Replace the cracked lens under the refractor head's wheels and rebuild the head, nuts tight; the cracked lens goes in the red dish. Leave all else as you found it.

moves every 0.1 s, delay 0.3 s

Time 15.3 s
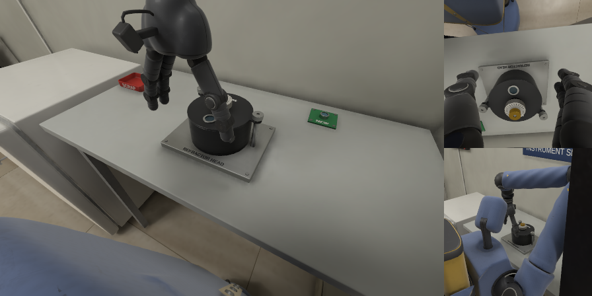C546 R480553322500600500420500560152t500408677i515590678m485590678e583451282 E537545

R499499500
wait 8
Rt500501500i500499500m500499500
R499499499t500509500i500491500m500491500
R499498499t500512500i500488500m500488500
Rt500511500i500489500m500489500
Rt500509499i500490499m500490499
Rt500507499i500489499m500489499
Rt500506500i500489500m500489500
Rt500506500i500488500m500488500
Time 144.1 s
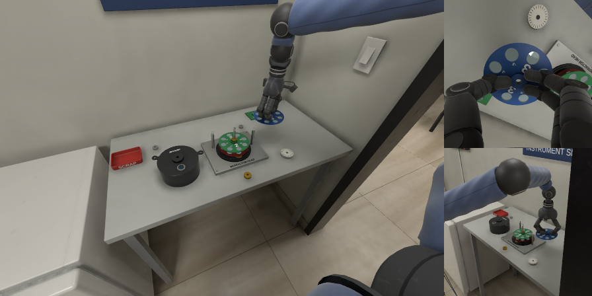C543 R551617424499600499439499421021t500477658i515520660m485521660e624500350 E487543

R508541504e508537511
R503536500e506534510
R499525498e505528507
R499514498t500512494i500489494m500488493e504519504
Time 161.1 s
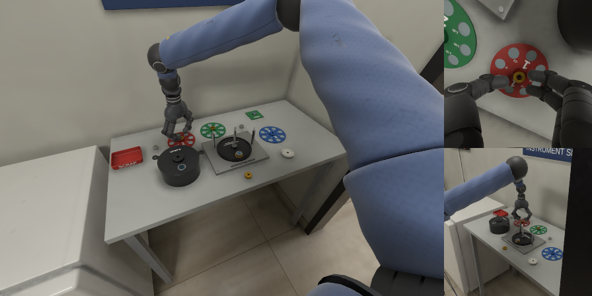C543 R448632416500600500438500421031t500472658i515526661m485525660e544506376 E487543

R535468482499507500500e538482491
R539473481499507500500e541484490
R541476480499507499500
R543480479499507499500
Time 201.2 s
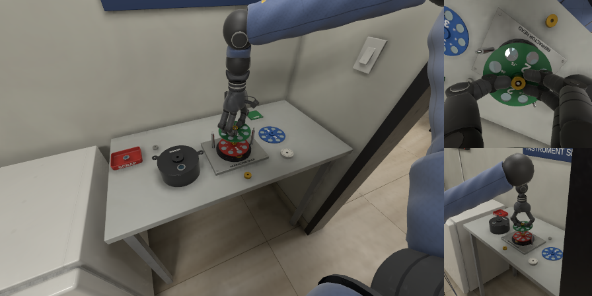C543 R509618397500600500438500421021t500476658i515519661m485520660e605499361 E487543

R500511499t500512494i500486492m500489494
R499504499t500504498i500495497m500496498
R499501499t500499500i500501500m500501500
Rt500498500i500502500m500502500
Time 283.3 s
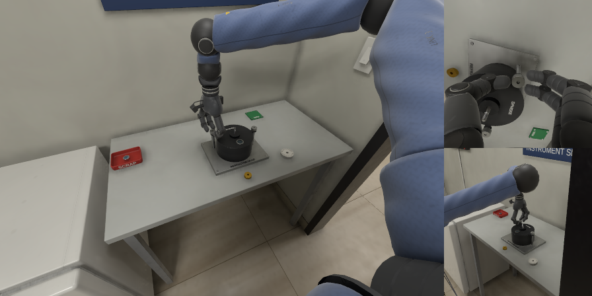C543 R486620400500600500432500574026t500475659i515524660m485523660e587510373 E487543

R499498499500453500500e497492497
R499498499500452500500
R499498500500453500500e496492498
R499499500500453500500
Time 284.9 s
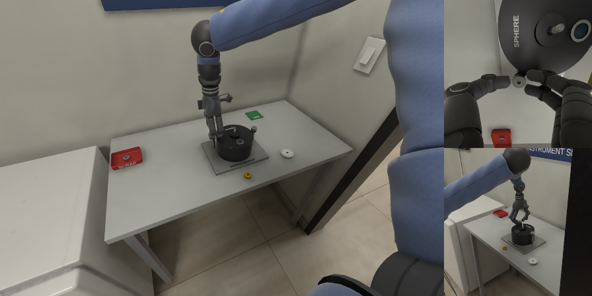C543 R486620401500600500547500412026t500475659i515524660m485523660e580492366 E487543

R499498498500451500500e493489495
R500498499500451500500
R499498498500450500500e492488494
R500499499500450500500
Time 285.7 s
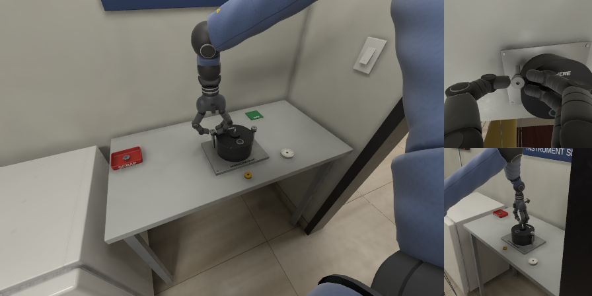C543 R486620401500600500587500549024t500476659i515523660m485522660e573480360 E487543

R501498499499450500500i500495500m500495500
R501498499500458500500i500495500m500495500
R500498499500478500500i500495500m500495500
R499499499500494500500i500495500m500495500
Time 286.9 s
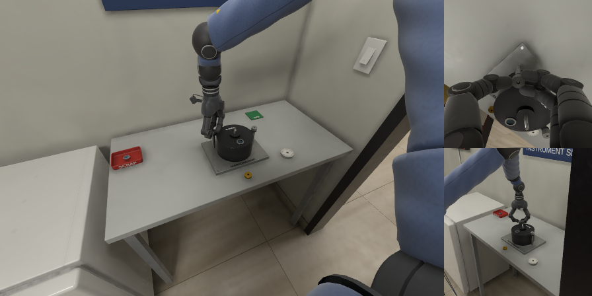C543 R486621400500600500553500585011t500479658i515514660m485513660e575483362 E487543

R498498500500549499500
R499498500500548499500
R499498500501548500500e507514507
R499498500501548500500
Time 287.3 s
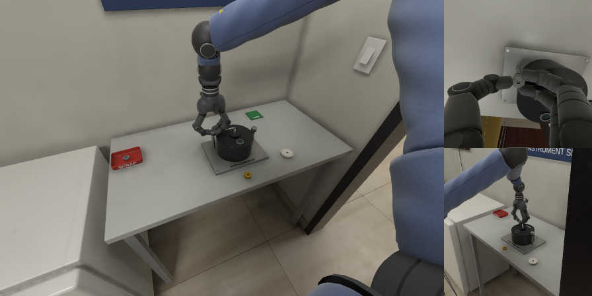C543 R486620400500600500597500526011t500480658i515514660m485513660e579489365 E487543

R499498501500548500500
R499498501500548500500e504513505
R500498501501548500500
R500498500501547499500
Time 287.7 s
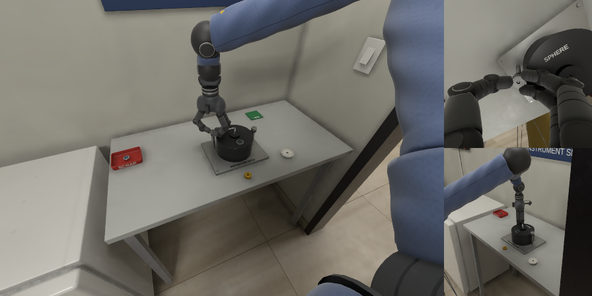C543 R486621400500600500590500456011t500480658i515514660m485513660e582495367 E487543

R500498500500546500500e501506503
R500498500500545500500e500502501
R500498500500546500500
R500498500500548500500e504513505
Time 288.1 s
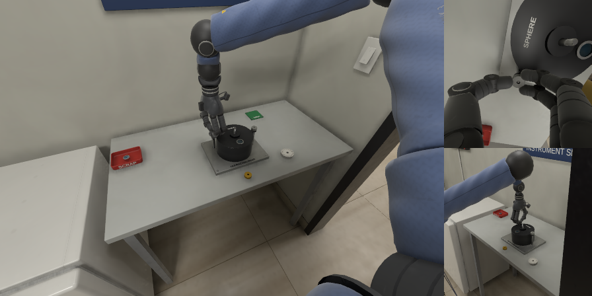C543 R486620400500600500532500405011t500480658i515514660m485513660e583498368 E487543

R500498500500548500500
R500498500501544499500
R500498500500536500500e502508503
R499498500500530500500m500483490
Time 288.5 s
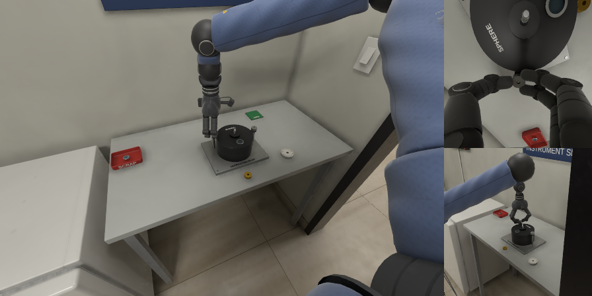C543 R486620401500600500471500404011t500480658i515513660m485514660e585502370 E487543

R499498500500527500500e498497499
R499498500500523500500e495489496
R499499499500490500500e502508503
hold
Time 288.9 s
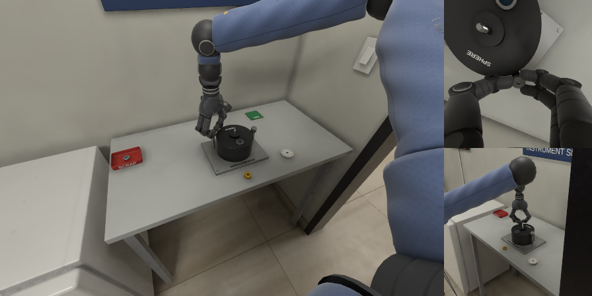C543 R486620400500600500430500428010t500481657i515512660m485515660e585503370 E487543

hold
hold
hold
Rt500507497i500494497m500491496
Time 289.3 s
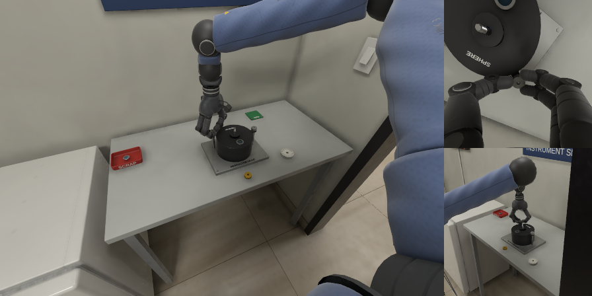C543 R486620400500600500437500423010t500480658i515512660m485514660e586505371 E487543

R499497499t500501500i500499500m500499500
R499487499t500499500i500501500m500501500e496485494
R501474500500498499500t500497499i500503499m500502499e496470487
R506457498500494500500t500496499i500503497m500502497e505467482
R516447496500491500500t500492500i500509497m500506497e518470479
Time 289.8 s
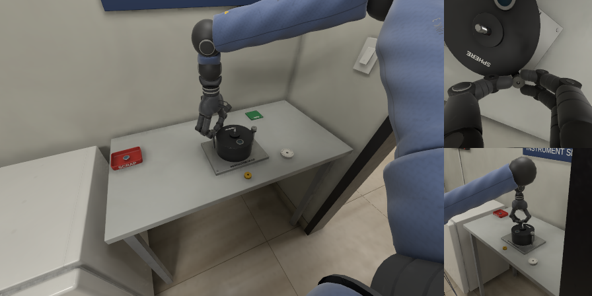C543 R486619400500600500437500423013t500479658i515514663m485517663e585502369 E487543

R534466495500489500500t500486503i500518500m500516500e531485481
R547487496500489500500t500484509i500521506m500519506e542497483
R553502495499489500500t500490505i500515505m500514505e546506484
R553509494499489500500t500495503e544511485
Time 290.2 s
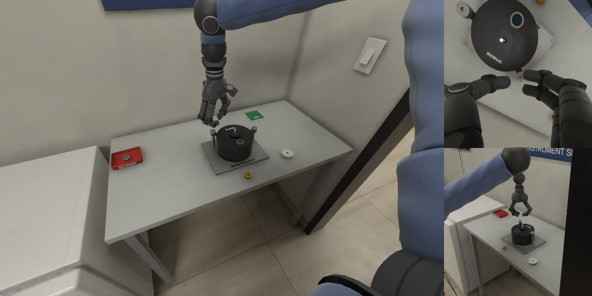C543 R495603400500600501446500416030t500471658i515523660m485524660e593490361 E487543

R551514493500489499500e543513485
R550517493500489499500e542515485
R550519493500489499500e542518484
R550519493500489499500e540519483
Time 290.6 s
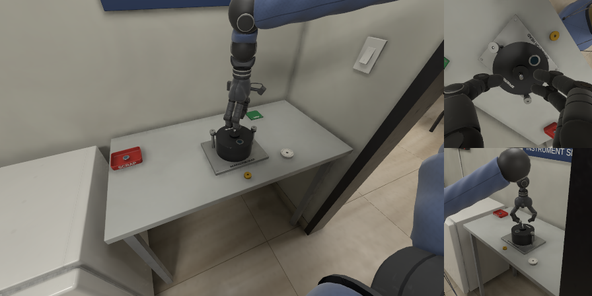C543 R517607397499600500461500408054t500461664i515538665m485537665e613493353 E487543

R551519493500489499500e540520481
R551520494500490499500e540521480
R550521493500490499500e541529480
R548522493500489499500
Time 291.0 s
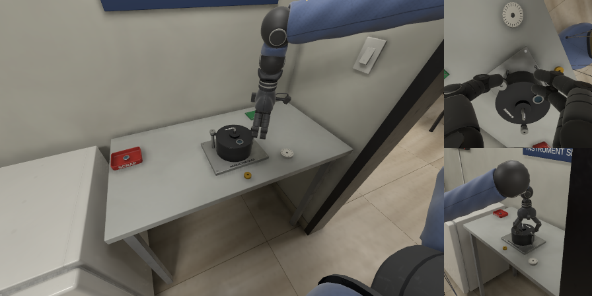C543 R543617395499600500480500402054t500461664i515538665m485538665e631501345 E487543

R544527494500489499500
R538530495500490499500
R523529496500493499500
R508523498500496500500
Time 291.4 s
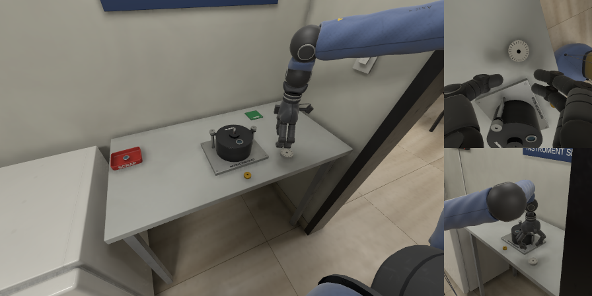C543 R561627393500600500494500400054t500461664i515538665m485538665e648513336 E487543

R500513499e500505502
R499504499500499499500e500501501
R499499499e501501500
hold
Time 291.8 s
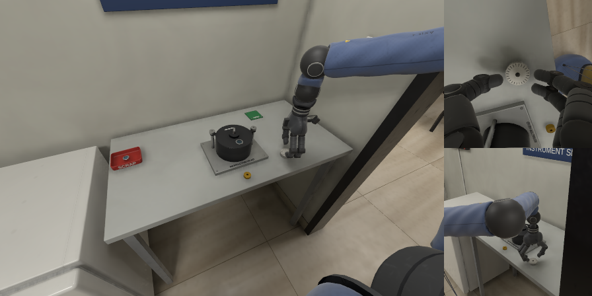C543 R567638392500600499502499400054t500461664i515538665m485538665e652519334 E487543

hold
hold
R499498499
hold
R499498500
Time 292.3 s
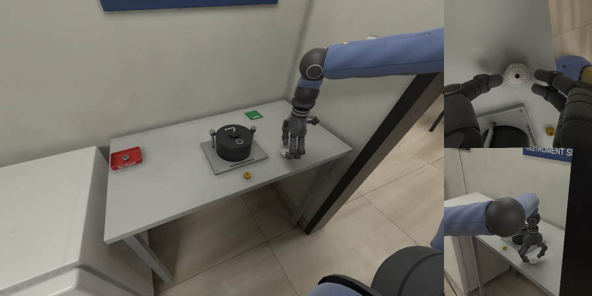C543 R567638392500600500502500400054t500461664i515538665m485538665e651519335 E487543

hold
hold
hold
R500505499
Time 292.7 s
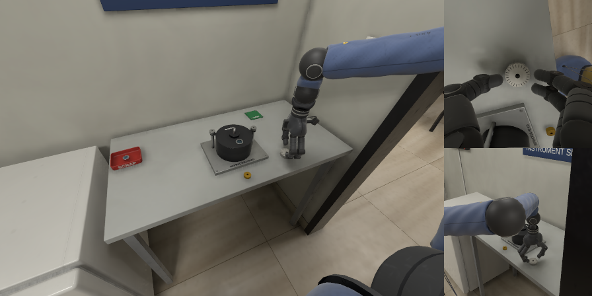C543 R567638392500600499502499400054t500461664i515538665m485538665e651518335 E487543

R500511500
R500513500
R500511499
R500506498
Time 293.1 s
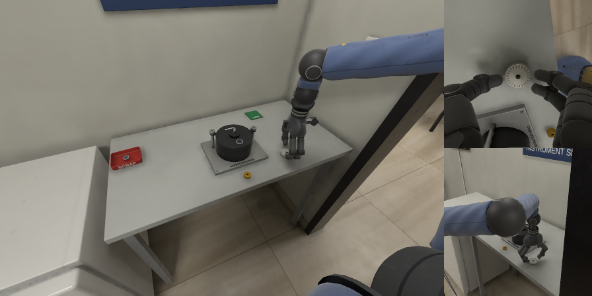C543 R567641393500600499502499400054t500461664i515538665m485538665e651520336 E487543

hold
hold
Rt500502498i500496495m500496495
Rt500505495i500495495m500495495
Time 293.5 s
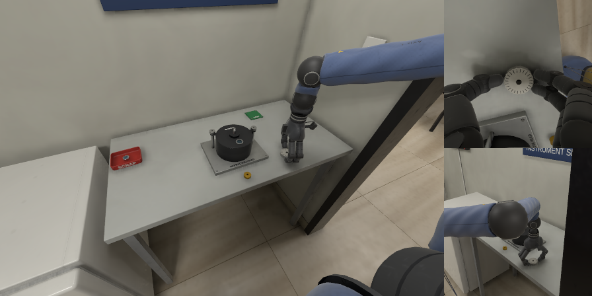C543 R568644392500600500502500400054t500461664i515538665m485538665e651521336 E487543

Ri500495496
Rt500500501i500496499m500501501
Rt500500503i500499500m500499500
Rt500504502i500497499m500495499
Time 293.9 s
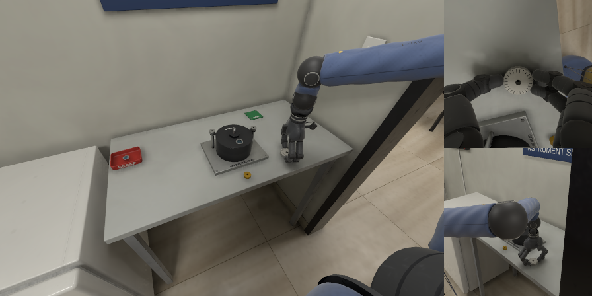C543 R568644392500600499502499400048t500463660i515534661m485535661e651521336 E487543

Rt500510498i500495498m500492497
Rt500511497i500494498
Rt500510495i500493497m500492496
Rt500510494m500492497
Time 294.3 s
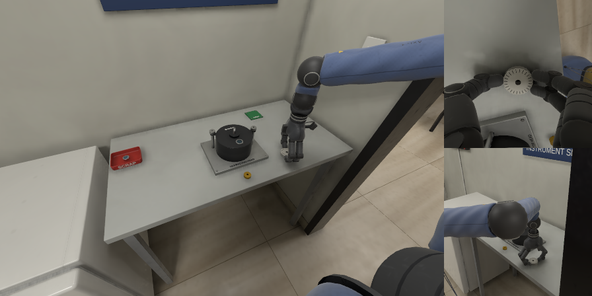C543 R568644392500600499502499400047t500464663i515533660m485534661e651521336 E487543

hold
Ri500493498
hold
R499497499
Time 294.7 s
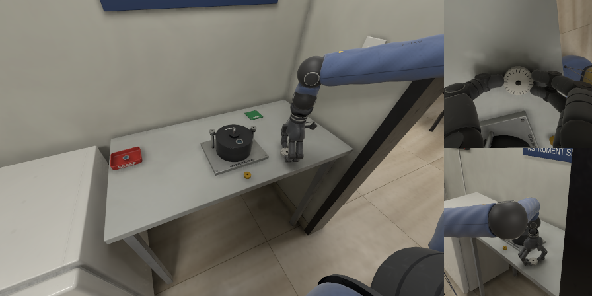C543 R568644392500600499502499400046t500464661i515532660m485534660e651521336 E487543

R499491499501499500500
R498482499501497500500e502493495
R495468499500491500500e500486495
R490457500499486500500e497482496
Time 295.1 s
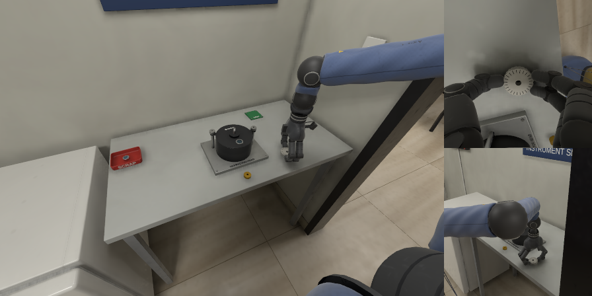C543 R568641392500600500503500400046t500464661i515532660m485534660e651521335 E487543

R479454501499484500500e488476502
R468456502500482500500e479473509
R458462503500482499500e471473516
R453470503499482500500e465475520
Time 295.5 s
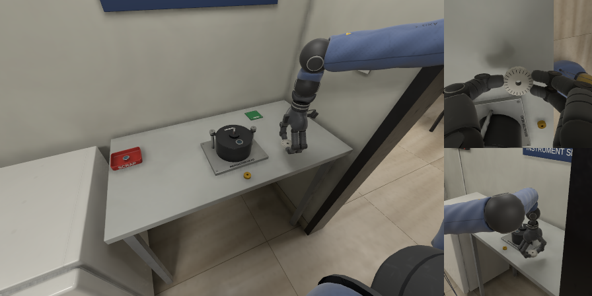C543 R563627393499600500521500402046t500464661i515532660m485534660e649513335 E487543

R449477503499482500500e464478521
R448481503500482500500e461480522
R447484502500482500500e460482521
R446484503500481501500e459483519
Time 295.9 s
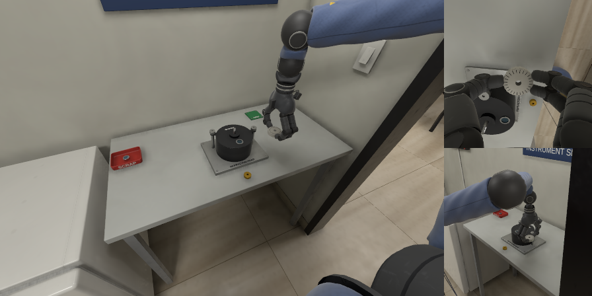C543 R541612395501600500550500414046t500464661i515532660m485534660e634500343 E487543

R446484503500482501500e459485518
R450486503500483501500e461488516
R462494502500487501500
R476502500500491501500
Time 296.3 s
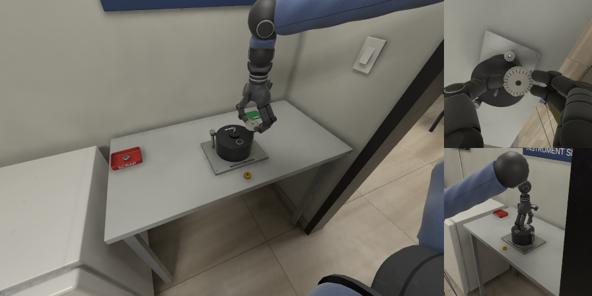C543 R518606396501600500572499431046t500464661i515532660m485534660e614491352 E487543

R489502500500495501500
R495500499
hold
hold
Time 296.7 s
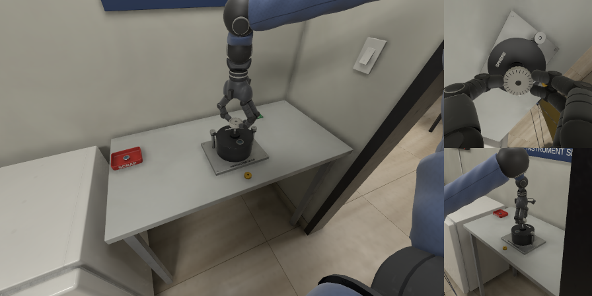C543 R509606397500600499580499440046t500464661i515532660m485534660e604489356 E487543

hold
hold
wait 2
R500499499
hold
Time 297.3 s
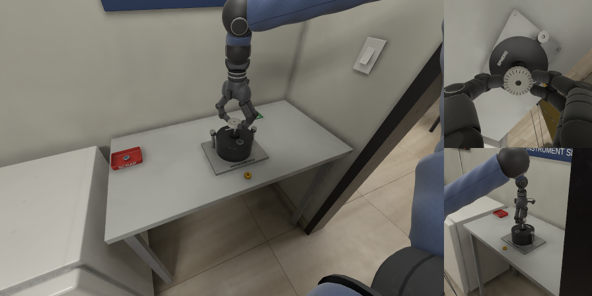C543 R508606397500600499580500440046t500464661i515532660m485534660e604490356 E487543

hold
hold
R500504499
R500510499
R499512499
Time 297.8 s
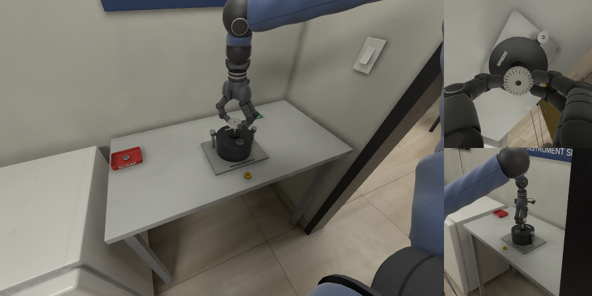C543 R509607397500600499580500440046t500464661i515532660m485534660e604490356 E487543

R499511499
R499510499
R499511499501500500500
R500510498e499505503
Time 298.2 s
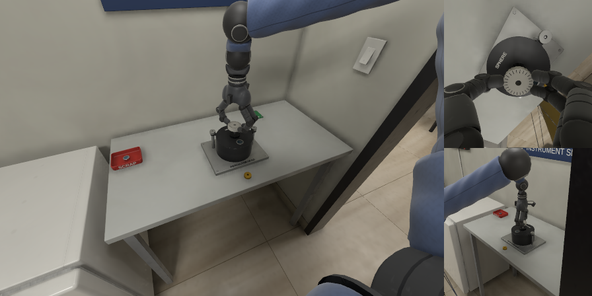C543 R509612397500600499580500440046t500464661i515532660m485534660e604493358 E487543

R500508498t500507497i500495499m500494499
R499504499t500502499i500498500m500498500
R499502499t500499501i500501500m500501500
Rt500498503i500502500m500502501
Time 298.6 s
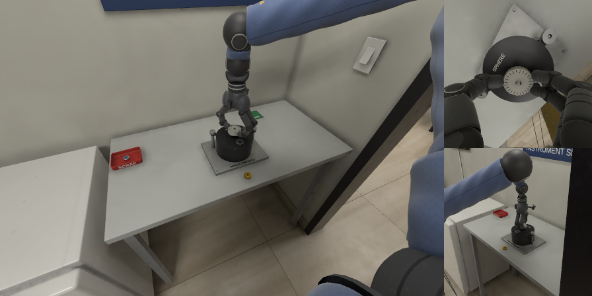C543 R509617397500600500580500440047t500464660i515533660m485534661e604494359 E487543

Rt500498505i500503503m500503503
hold
hold
Rt500500499i500502502m500501502
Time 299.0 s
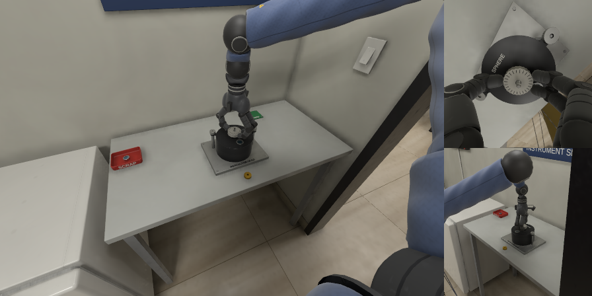C543 R509617397500600500580500440051t500462663i515535661m485536662e604495359 E487543

R499498499i500501502
R499496499m500500501
R499495499i500500501
hold
hold
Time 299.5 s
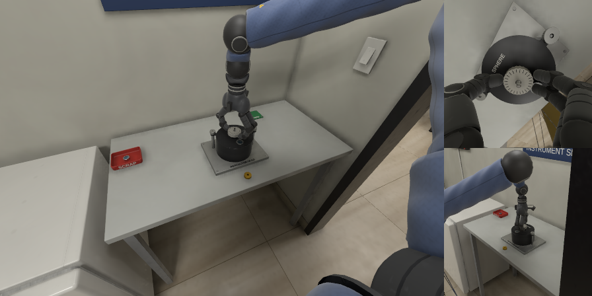C543 R509617397500600500580500440054t500461664i515538664m485538665e604495359 E487543

hold
R499488498500499500500t500504495i500495495m500495495
R500476498500497500500
R500465496500491500500m500495496
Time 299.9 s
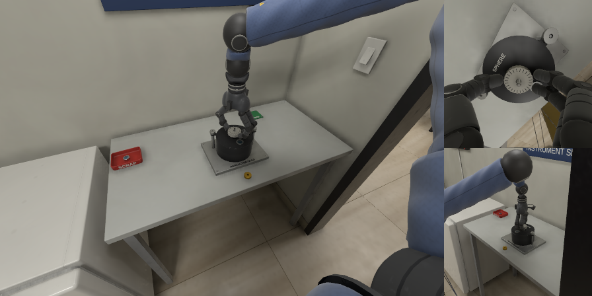C543 R509616397500600500580500440054t500461664i515538665m485538665e604494359 E487543

R502460491500485500500i500497499m500496499e505479484
R506473477500482499500i500495500m500495500
R511492464500481499500t500501500
R513513460499481500500t500503500
